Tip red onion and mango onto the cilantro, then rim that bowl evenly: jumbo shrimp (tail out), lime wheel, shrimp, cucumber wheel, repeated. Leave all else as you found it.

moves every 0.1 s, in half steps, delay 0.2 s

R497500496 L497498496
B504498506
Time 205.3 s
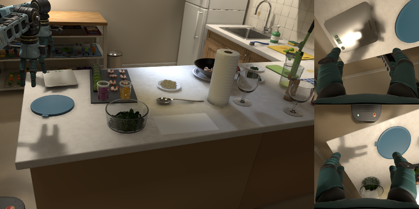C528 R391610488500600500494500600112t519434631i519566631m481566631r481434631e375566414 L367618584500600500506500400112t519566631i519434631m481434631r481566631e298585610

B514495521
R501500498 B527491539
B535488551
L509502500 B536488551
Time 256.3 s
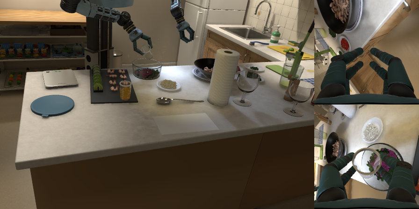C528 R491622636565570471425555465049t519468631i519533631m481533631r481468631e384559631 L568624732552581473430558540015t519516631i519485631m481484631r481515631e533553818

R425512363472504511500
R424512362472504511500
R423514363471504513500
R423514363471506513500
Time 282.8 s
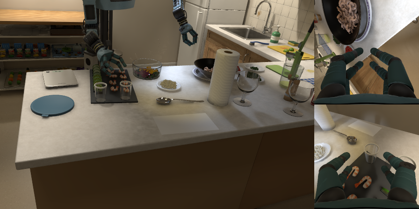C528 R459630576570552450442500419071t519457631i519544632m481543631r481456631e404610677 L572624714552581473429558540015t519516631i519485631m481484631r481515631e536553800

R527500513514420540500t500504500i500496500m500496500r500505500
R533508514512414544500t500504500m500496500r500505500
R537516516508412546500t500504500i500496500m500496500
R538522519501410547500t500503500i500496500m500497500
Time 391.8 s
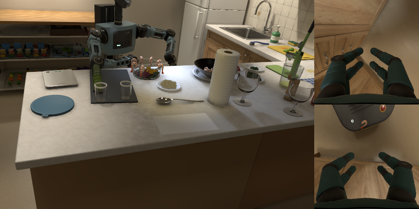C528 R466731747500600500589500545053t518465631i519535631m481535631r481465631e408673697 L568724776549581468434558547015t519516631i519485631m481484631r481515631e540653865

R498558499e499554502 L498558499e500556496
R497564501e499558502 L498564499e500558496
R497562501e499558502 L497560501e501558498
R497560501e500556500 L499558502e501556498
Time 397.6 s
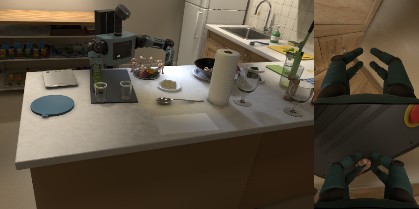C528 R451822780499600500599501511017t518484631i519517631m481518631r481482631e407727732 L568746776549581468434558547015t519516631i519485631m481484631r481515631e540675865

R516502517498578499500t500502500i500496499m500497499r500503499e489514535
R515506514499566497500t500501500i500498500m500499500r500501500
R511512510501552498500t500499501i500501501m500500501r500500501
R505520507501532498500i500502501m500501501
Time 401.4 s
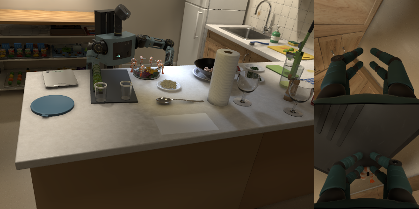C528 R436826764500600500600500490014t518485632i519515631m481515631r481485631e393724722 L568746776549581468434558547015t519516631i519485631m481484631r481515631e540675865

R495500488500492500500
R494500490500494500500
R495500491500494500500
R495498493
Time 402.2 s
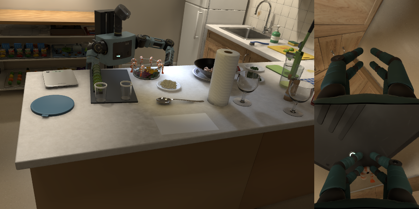C528 R434826762500600500600500497014t518485632i519515631m481515631r481485631e392722720 L568746776549581468434558547015t519516631i519485631m481484631r481515631e540675865

R499486502
R501472498500498500500
R505470471500494500500
R511480438500490500500
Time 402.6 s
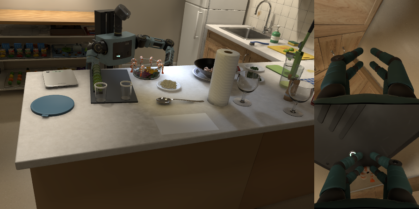C528 R434825762500600500600500497014t518485632i519515631m481515631r481485631e391722720 L568746776549581468434558547015t519516631i519485631m481484631r481515631e540675865

R516492410500486500500
R517498399498484499500e506464456
R515502407498486499500
R511502428500490500500
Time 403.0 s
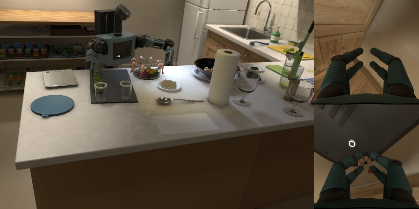C528 R436821752500600500600500503014t518485632i519515631m481515631r481485631e391717713 L568746776549581468434558547015t519516631i519485631m481484631r481515631e540675865

R508502453500494500500
R505502476
R501502489
hold
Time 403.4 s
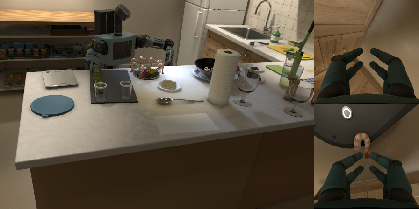C528 R438822740500600500600500509014t518485632i519515631m481515631r481485631e392714710 L568746776549581468434558547015t519516631i519485631m481484631r481515631e540675865

hold
hold
R502510501501494498500
R502520501501490498500
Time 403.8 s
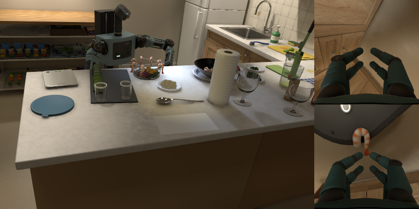C528 R438822739500600500600500509014t518485632i519515631m481515631r481485631e392714710 L568746776549581468434558547015t519516631i519485631m481484631r481515631e540675865

R502526501501490498500
R500526500500492500500
R500522500
R500518500
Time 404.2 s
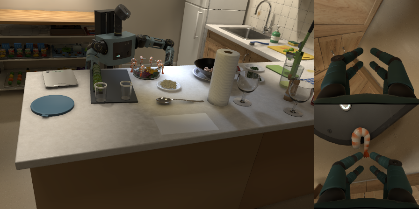C528 R439826739500600500599500514014t518485632i519515631m481515631r481485631e393715711 L568746776549581468434558547015t519516631i519485631m481484631r481515631e540675865

R500512500
hold
hold
hold
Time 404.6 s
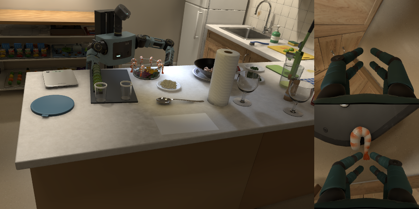C528 R439828739500600500599500515014t518485632i519515631m481515631r481485631e395717713 L568746776549581468434558547015t519516631i519485631m481484631r481515631e540675865

Rt500506500i500495500m500495500r500506500
hold
Rt500507500i500494500m500495500r500506500
Rt500501499i500499500m500495500r500506500
Rm500495500r500506500
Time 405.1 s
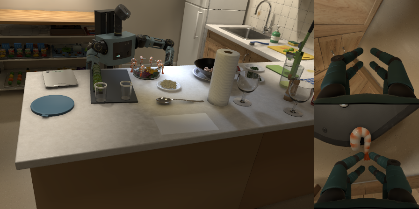C528 R439828739500600500599500515007t518489632i519512632m481511631r481490631e395717713 L568746776549581468434558547015t519516631i519485631m481484631r481515631e540675865

Rm500495500
Rt500505499i500494498m500497499r500503498
Rt500506498i500492497m500496497r500504497
hold
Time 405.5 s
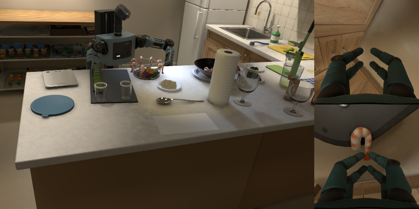C528 R439828739500600500599500515007t518489631i519512632m481507632r481494632e395717713 L568746776549581468434558547015t519516631i519485631m481484631r481515631e540675865

hold
Rr500504498
Rt500504499
hold
hold
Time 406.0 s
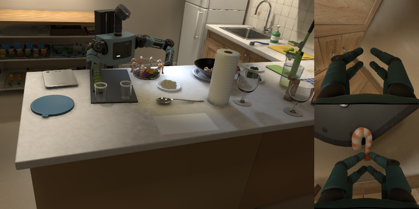C528 R439828739500600500599500515005t518490631i519512632m481507630r481494630e395717713 L568746776549581468434558547015t519516631i519485631m481484631r481515631e540675865

R497494501
R497486501
R499480502
R499478502
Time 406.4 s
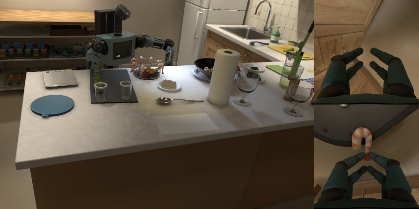C528 R438828739500600500599500515005t518490631i519511632m481507630r481494630e394716712 L568746776549581468434558547015t519516631i519485631m481484631r481515631e540675865

R498476508
R497476514
R497476519
R496478516
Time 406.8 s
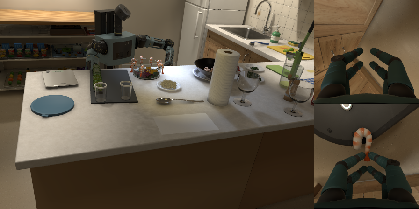C528 R438824740500600500599500516005t518490631i519511632m481507630r481494630e393715711 L568746776549581468434558547015t519516631i519485631m481484631r481515631e540675865

R496484512
R499492506
hold
hold
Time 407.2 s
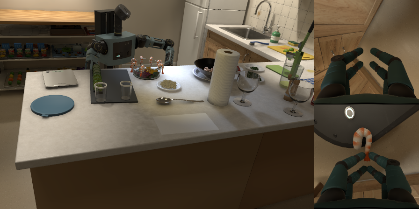C528 R438821742500600500599500515005t518490631i519511632m481507630r481494630e391714710 L568746776549581468434558547015t519516631i519485631m481484631r481515631e540675865

hold
R500482500
R498462499
R499434497e484470470
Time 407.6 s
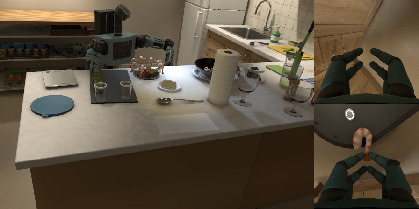C528 R438821743500600500599500515005t518490631i519511632m481507630r481494630e391714710 L568746776549581468434558547015t519516631i519485631m481484631r481515631e540675865

R498416495e479460465
R496404489t500505498i500492497m500496498r500505498e475452461
R495398482
R493396470
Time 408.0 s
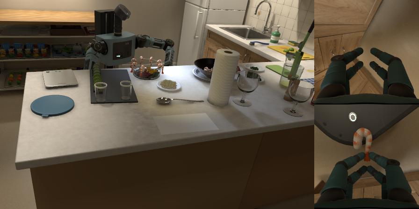C528 R438810742501600500599499515005t518490631i519511631m481507630r481494630e388708705 L568746776549581468434558547015t519516631i519485631m481484631r481515631e540675865

R491394460
R491396446
R489400437
R486404424
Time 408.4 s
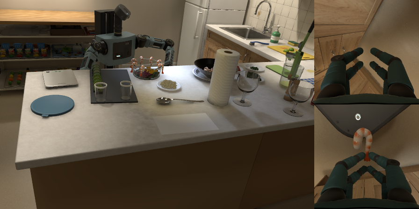C528 R437792737501600500599499515004t518490631i519511631m481507630r481495630e381698699 L568746776549581468434558547015t519516631i519485631m481484631r481515631e540675865

R484408416
R483410409
R484410407
R484410405
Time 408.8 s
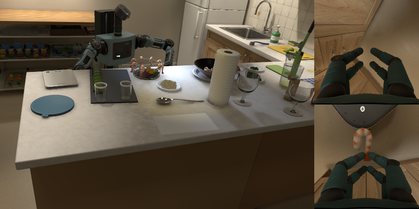C528 R435776724501600500599499515004t518490631i519511631m481507630r481495630e371686696 L568746776549581468434558547015t519516631i519485631m481484631r481515631e540675865

R484412407
R485418414
R486428424
R488444438
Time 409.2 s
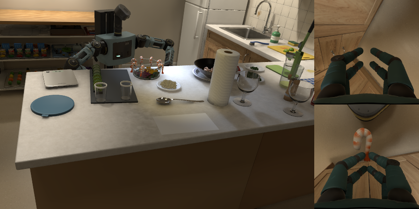C528 R432762709501600500599499515004t518490631i519511631m481507630r481495630e362676697 L568746776549581468434558547015t519516631i519485631m481484631r481515631e540675865

R492458454
R495474473
R497488487
hold
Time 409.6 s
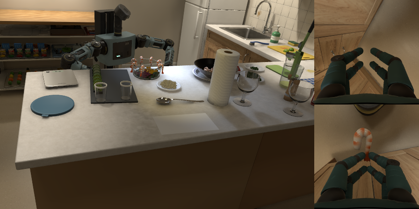C528 R431752699500600500599500515004t518490631i519511631m481507630r481495630e358672699 L568746776549581468434558547015t519516631i519485631m481484631r481515631e540675865

hold
hold
hold
R499496502 L499496502
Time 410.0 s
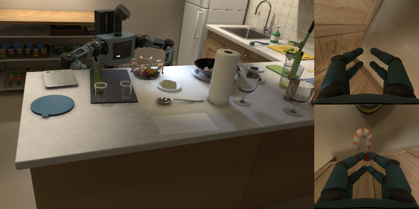C528 R430752698500600500599500515004t518490631i519511631m481507630r481495630e358672699 L568746776549581468434558547015t519516631i519485631m481484631r481515631e540675865

R499490502e503488499 L499490502e501492498
R499482502e503480499 L500482500e501482498
R499472502e503470499 L500472500e501472498
R499466502e503464499 L498466499e501466498
R500458500e501458498 L497458501e501458498
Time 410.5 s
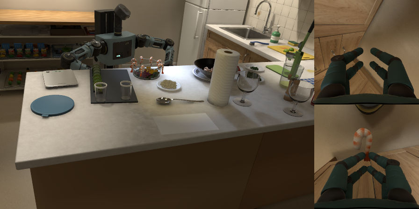C528 R430750698500600500599500515004t518490631i519511631m481507630r481495630e358669699 L568744776549581468434558547015t519516631i519485631m481484631r481515631e540673865

R500450500e500454500 L497450501e500452500
R500442500e500448500 L499442502e500446500
R499434502e499442502 L499434502e499442502
R499430502e498438499 L499430502e500440500
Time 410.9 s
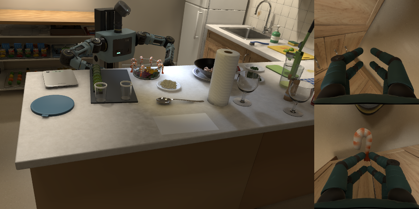C528 R431743698500600500599500515004t518490631i519511631m481507630r481495630e358662699 L568737775549581468434558547015t519516631i519485631m481484631r481515631e540665865

R497440501e500444500 L500438500e500444500
R497444501e500446500 L500442500e501446498
R497448501e500448500 L499448502e501448498
R500448500e501450498 L499448502e501450498
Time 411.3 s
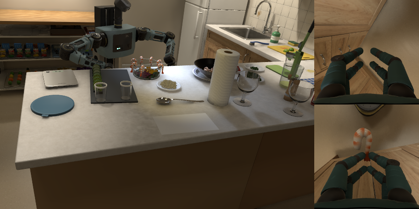C528 R430732698500600500599500515004t518490631i519511631m481507630r481495630e357652699 L568726775549581468434558547015t519516631i519485631m481484631r481515631e540656865

R499454502e503454499 L499454502e501454498
R499452502e503454499 L499452502e501454498
R499452502e500454500 L500452500e500454500
R500450500e500452500 L499450502e501452498
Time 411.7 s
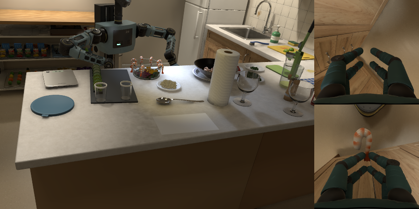C528 R430724698500600500599500515004t518490631i519511631m481507630r481495630e358644699 L568718776549581468434558547015t519516631i519485631m481484631r481515631e540647865

R499450502e500452500 L499450502e500452500
R500450500e501450498 L499450502e501450498
R499452502e503452499 L499452502e501454498
R499456502e503456499 L499456502e501456498
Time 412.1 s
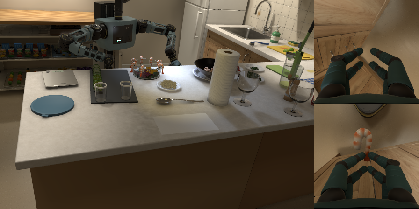C528 R430715698500600500599500515004t518490631i519511631m481507630r481495630e357635699 L568710776549581468434558547015t519516631i519485631m481484631r481515631e540639865

R499454502e500456500 L499454502e501456498
R497454501e500456500 L500454500e501456498
R498456499e500456500 L500456500e501458498
R497458501e503458499 L499458502e501458498
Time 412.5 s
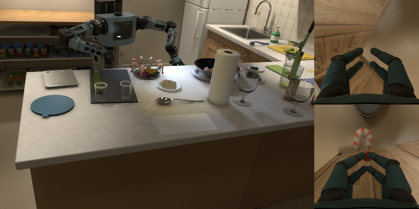C528 R431708698500600500599500515004t518490631i519511631m481507630r481495630e357628699 L568702776549581468434558547015t519516631i519485631m481484631r481515631e540631865

R500458500e503460499 L499458502e500460500
R499458502e503460499 L499458502e501458498
R499458502e502460501 L497456501e501460498
R499454502e500458500 L497454501e501458498
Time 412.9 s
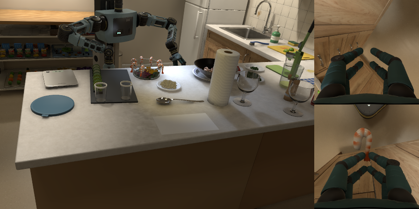C528 R430700698500600500599500515004t518490631i519511631m481507630r481495630e357621699 L568695776549581468434558547015t519516631i519485631m481484631r481515631e540624865

R499458502e503460499 L497458501e501460498
R499458502e503460499 L499460502e501460498
R499462502e503460499 L499460502e501462498
R499460502e502460501 L500458500e501462498
